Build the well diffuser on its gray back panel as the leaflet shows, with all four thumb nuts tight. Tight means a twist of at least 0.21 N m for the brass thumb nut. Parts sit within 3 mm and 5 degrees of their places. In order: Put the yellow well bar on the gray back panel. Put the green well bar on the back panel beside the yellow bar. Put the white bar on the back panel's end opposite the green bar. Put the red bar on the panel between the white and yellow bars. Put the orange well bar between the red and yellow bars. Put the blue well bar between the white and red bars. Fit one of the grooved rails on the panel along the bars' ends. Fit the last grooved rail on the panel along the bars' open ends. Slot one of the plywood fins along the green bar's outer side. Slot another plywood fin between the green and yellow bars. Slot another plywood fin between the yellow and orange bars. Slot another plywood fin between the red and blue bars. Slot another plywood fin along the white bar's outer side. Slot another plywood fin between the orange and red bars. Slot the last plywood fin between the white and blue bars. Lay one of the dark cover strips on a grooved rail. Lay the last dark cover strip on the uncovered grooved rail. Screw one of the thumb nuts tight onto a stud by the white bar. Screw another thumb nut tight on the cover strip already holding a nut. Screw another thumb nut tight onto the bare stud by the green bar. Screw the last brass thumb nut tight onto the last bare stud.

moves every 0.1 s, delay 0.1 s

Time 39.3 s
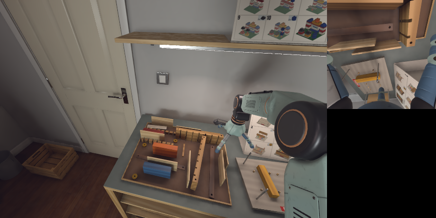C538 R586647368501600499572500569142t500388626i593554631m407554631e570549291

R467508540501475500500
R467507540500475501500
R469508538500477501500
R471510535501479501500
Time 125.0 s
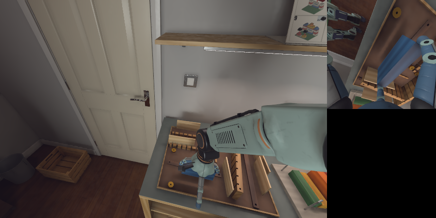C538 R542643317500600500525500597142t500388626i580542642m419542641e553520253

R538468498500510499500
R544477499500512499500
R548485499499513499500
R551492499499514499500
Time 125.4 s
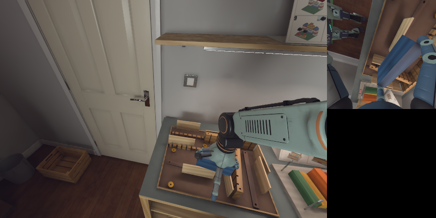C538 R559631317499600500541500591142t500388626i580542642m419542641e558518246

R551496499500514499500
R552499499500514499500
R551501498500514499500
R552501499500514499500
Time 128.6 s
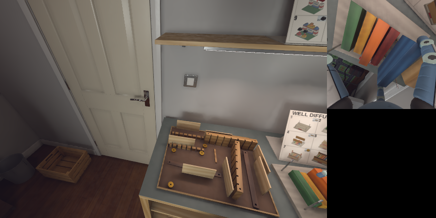C538 R695647314499600500599501487142t500388626i580542642m419542641e624566267

R500506500499500499500
R501512500
R501517500500500498500
R501519500500499498500
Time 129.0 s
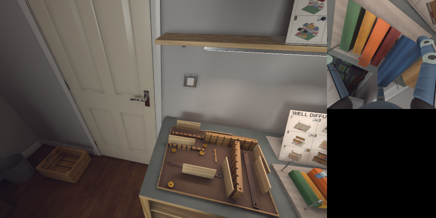C538 R695652313501600499599499487142t500388626i580542642m419542641e624567268

R501518501499499498500
R501517501
R500512500
R500508500
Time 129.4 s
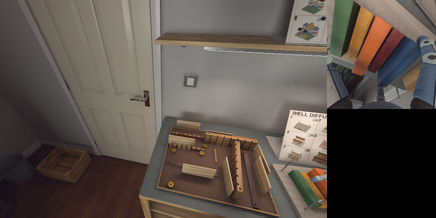C538 R695660313502600498599498488142t500388626i580542642m419542641e624570269

R500507500
R500507500
R500506500
R500505500
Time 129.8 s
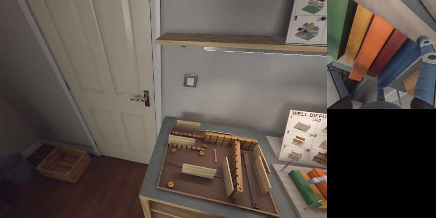C538 R696663314502600499599497488142t500388626i580542642m419542641e625571270

R500503500
hold
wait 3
Ri511507492m489507492
Ri516510488m484510488
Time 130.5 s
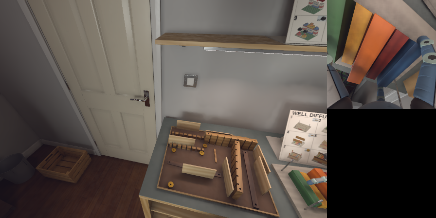C538 R696664314503600499599497487142t500388626i581543641m418543641e625572270

Rm485509487
Ri511507491m490507490
Ri504504495m497504495
Ri500502499m501503500
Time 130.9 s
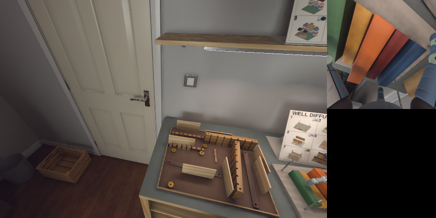C538 R696663314503600499599497488142t500388626i596553630m403553629e625572270

Ri498501501
Rm502500502
hold
hold
R500496500
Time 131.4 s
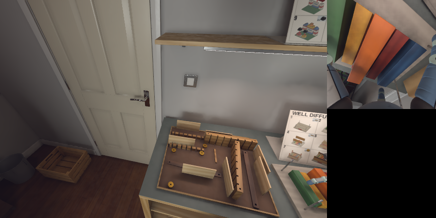C538 R696664314503600499599497488142t500388626i594554630m405554630e625572270

R500491500
R500488500
R500486500
R500481500
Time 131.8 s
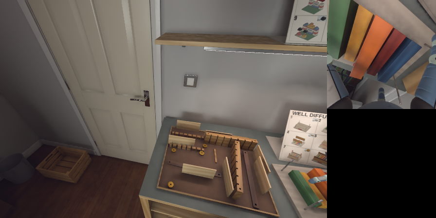C538 R696659314503600499599497488142t500388626i594554630m405554630e624569269

R500477500
R499479500
R500483500
R500490500
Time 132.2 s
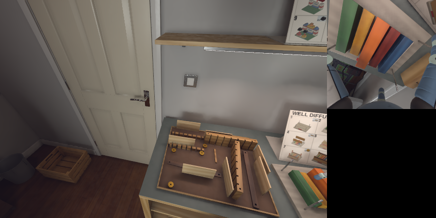C538 R696649314503600499599497488142t500388626i594554630m405554630e623566268

R500496500
hold
hold
R497493501t500518513i475486515m525486515
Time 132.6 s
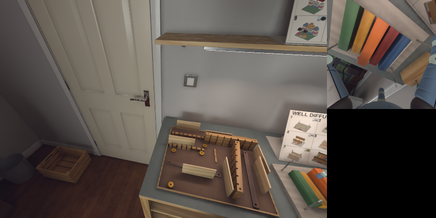C538 R695649314503600499599497488142t500388626i594554630m405554630e623566268

R491486503500501500500t500542521i466481517m534481517
R480485506500502500500t500539518m530483513
R469488509500503500500i481489505m519489505
R459492512500503501500i487493501m512493501
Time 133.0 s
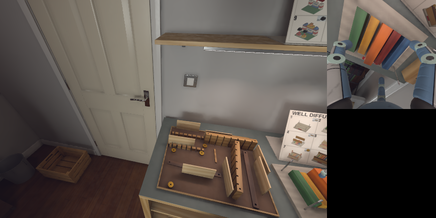C538 R685642317503600499599497484124t500429646i560535647m440535647e617557268

R453496514500503501500t500503500i489494500m511494500
R450499515500504501500t500502500i490494500m510494500
R448500515500504501500t500503500i490494500m510494500
R448501516500504501500t500505500i490494500m511494500
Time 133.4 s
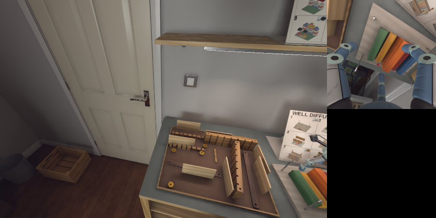C538 R665642322502600499598497479105t500432647i549529647m450529647e604546270

R449502516500504501500t500508500i490494500m510494500
R449502516500504501500t500511500i490494500m510494500
R449502515501504501500t500512500i490494500m510494500
R449502515501504501500t500511500i490494500m510494500
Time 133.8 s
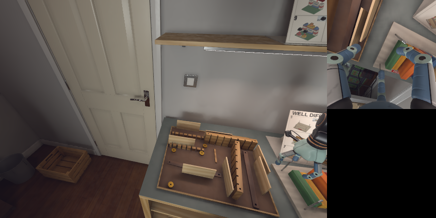C538 R639643330502600499596498472076t500445647i536521647m464521647e592539271

R449502515500504501500t500510500i490494500m511494500
R449503516500504501500t500510500i494497500m506497500
R449503516500504501500t500512500i496497500m505498500
R453504514500504501500t500512500i496498500m503498500
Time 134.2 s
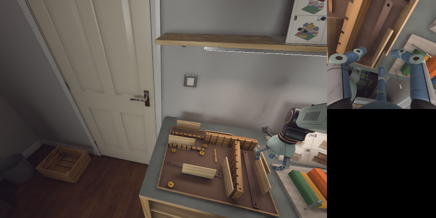C538 R617644337502600499594498466055t500459647i529516647m472517647e582535272

R456505513500503501500t500512500i497498500
R463507511500503502500t500503499i495497499m505497499
R472508509t500512497i484491494m516491494
R483508506501501501500t500505499i495497499m505497499
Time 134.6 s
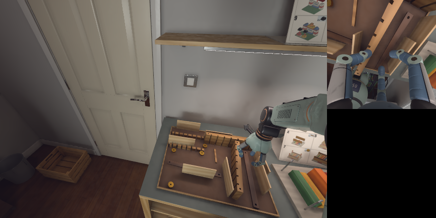C538 R603647341500600499593499463041t500467646i522513645m478513645e576535275

R492508502t500513497i488493495m512493495
R497505500t500498502i509505503m491505503
R499501500500500500500
R500500500
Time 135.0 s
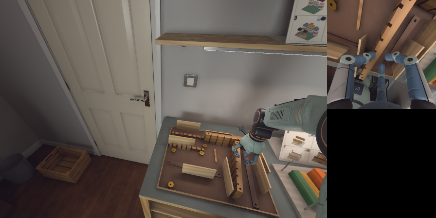C538 R601649342500600499593500463035t500472646i521512645m479512645e575536276

hold
hold
hold
R500507501
R499514502
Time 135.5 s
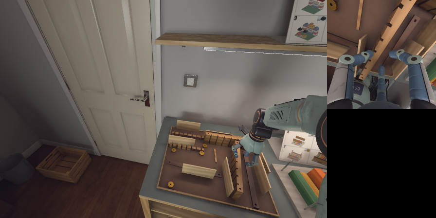C538 R601649342500600499593500463044t500470647i526515646m474515646e575536277

R499519502500501500500
R500520501
R500516501
R500511500
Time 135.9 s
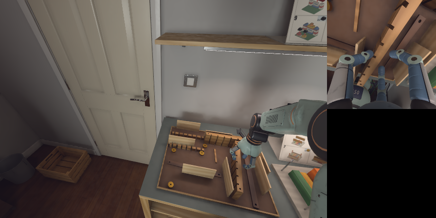C538 R601658342500600499592500462044t500470647i526515646m474515646e577540280

R500508500
R500506500
R500503500
R500501500
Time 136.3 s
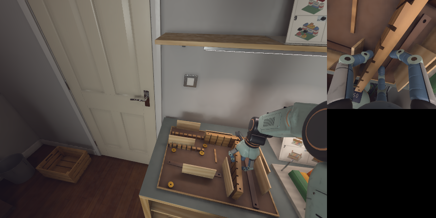C538 R601661342500600499592500462044t500470647i526515646m474515646e577541281

hold
hold
Rt500513499i490494500m510494500
hold
Ri490494500m510494500
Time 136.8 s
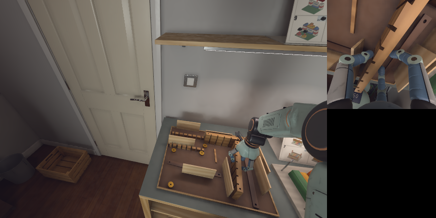C538 R601661342500600499592500462035t500475647i522513647m478513647e577541281

Rt500502498i498498498m502498498
Rt500508495i494494494m507493494
Rt500513493i488490491m512490491
R500498500t500514493i490491493m510490493
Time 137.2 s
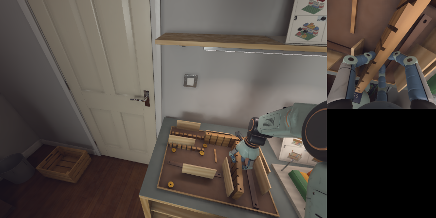C538 R601661342500600499592500462027t500476647i517511645m483512645e577541281

R500493500t500517493i491490495m509490495
R500488500t500518493i495490497m505490497
R500484500t500517493m504490497
R500477500t500516493i497489497m504489496
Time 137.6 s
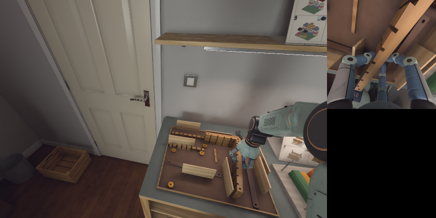C538 R601658342500600499592500462022t500476647i513510644m487510644e576539279

R500469500
R501461499
R502454498500501501500i497488496m503488496
R510454494500505501500t500516493i490492494m509492494
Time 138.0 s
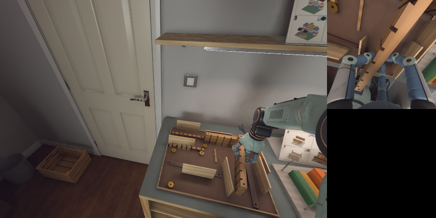C538 R601641342500600500592500461022t500475647i513510644m487510644e574533272

R523459486500510500500
R534469480500514500500
R540479477499517500500i494492495
R543486476499518500500t500517493i496492496m505492496
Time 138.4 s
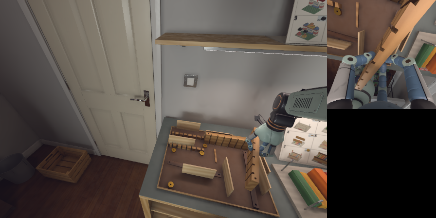C538 R612627336500600500585500447018t500475647i508510642m491510642e577528265

R543491475500518500500
R542495475500518500500i497491497
R542496475499518499500
R543497475499518499500t500516493i498491497m504491496
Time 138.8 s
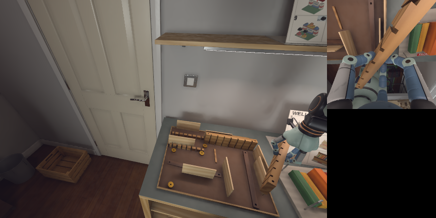C538 R631624325499600500566501425018t500476647i508510642m491510642e583528261

R543497476500518499500
R542497475500518500500
R541497475500518500500i498490497m503490497
R542497476500518499500
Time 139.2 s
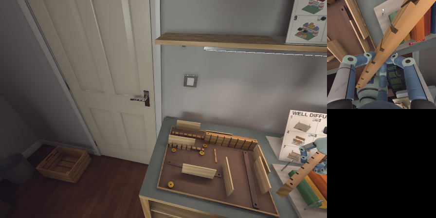C538 R650623314499600500543501410018t500476647i509510642m491510642e591531258

R542498475499518499500i495492496m505492496
R543498475499518499500
R543498475500518500500
R541499476500517500500
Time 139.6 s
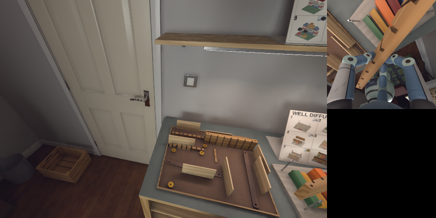C538 R672622301499600500513500401018t500476647i509510642m491510642e602535256

R538500478500516499500
R533501481500514499500
R527503483500512499500
R520505488500509499500
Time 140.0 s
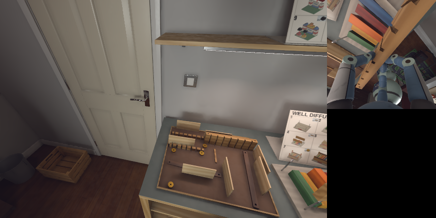C538 R685623294499600500493500400018t500476647i508510642m491510642e611541254

R511506493500505500500
R504505497
hold
R500499500500500499500
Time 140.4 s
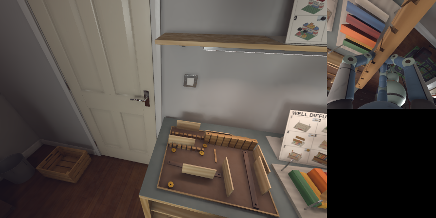C538 R690626291499600500486500401018t500476647i508510642m491510642e614543254

hold
hold
hold
R500501500501500502500
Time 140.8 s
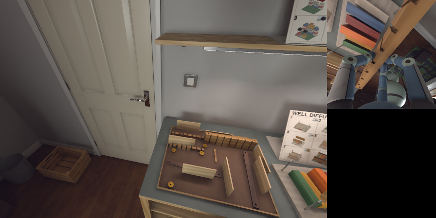C538 R690626291500600500486500401018t500476647i508510642m491510642e613543254

R501503500502500503500
R502505499503499504500
R502505499503499505500
R501504499502500504500
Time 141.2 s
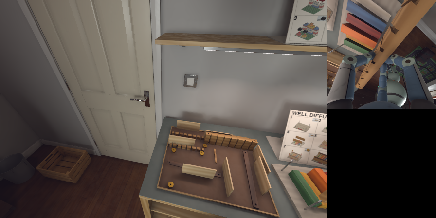C538 R690628291494600504487503401018t500476647i508510642m491510642e617546253

R501502500502500503500
R500501500
hold
hold
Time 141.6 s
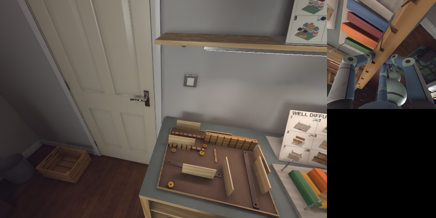C538 R691629291491600505487504401018t500476647i508510642m491510642e618547253

hold
hold
R500502499
R499505499500500501500
R499506499
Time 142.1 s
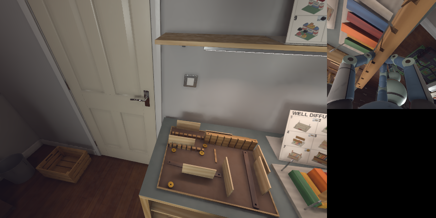C538 R691630291491599505487504401018t500476647i508510642m491510642e618548253

R500505499
R500504500
R500503500
hold
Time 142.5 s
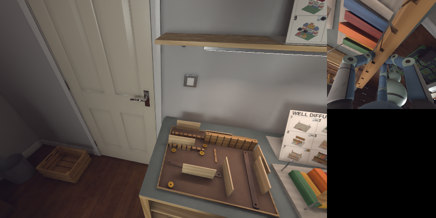C538 R690633291491599505487504401018t500476647i508510642m491510642e619548253

R500500500
hold
hold
hold
R499503499
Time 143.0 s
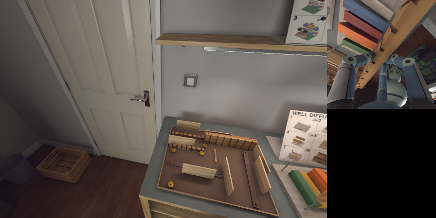C538 R691633291491599505487504401018t500476647i508510642m491510642e619549253

R499506499
R500506500
R501505500
R500504500
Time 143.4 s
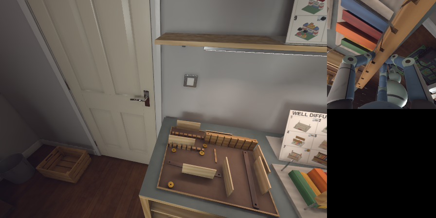C538 R690635290491599505487504401018t500476647i508510642m491510642e620549254

R500503500
R500502500
hold
hold
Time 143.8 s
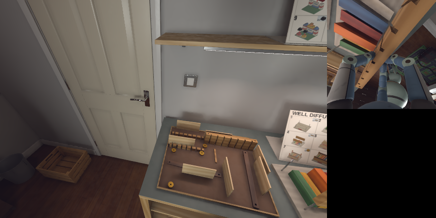C538 R691637290491599505487504401018t500476647i508510642m491510642e620550254

hold
hold
R499504500
R499511500
R500517500
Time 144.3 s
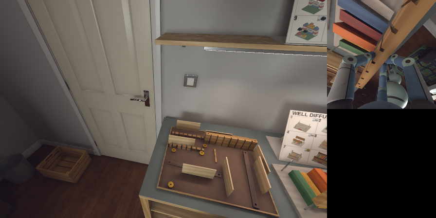C538 R690641290491599505487504401018t500476647i508510642m491510642e620550254

R500520500
R500523500
R500524500
R500521500
